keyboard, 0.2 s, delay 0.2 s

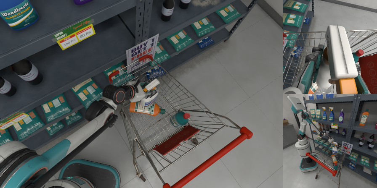R 92 923 356, 67 65 36, 47 0 -88, 34. Camera 1844, 4 94 33, 100 -4 0

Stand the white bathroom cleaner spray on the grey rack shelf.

> a14 r17 w16 q12 x33
